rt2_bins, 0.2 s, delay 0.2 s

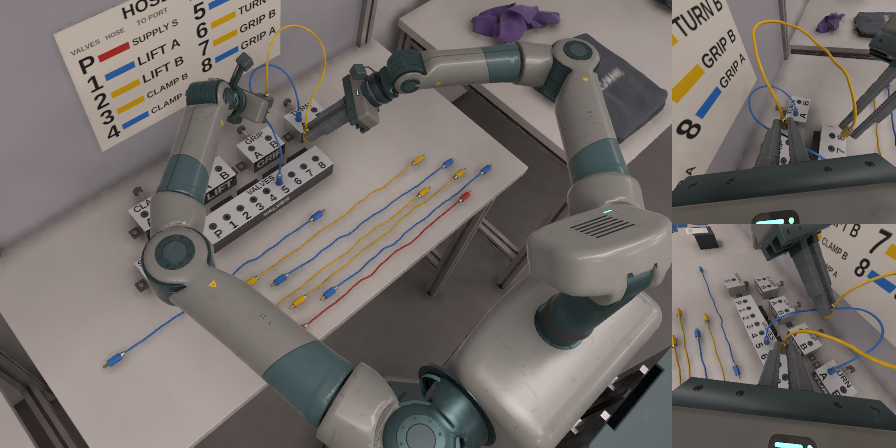R 695 -124 1010, 41 59 -70, 82 -57 0, 13. L 813 -85 1034, 26 -68 -69, -93 -37 1, 13. Base. Camera 91 460 2038, 33 -39 -86, -66 -74 9

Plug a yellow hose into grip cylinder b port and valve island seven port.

0 128 128 114 128 128 128 255 128 128 109 128 128 128 254 128 128 128
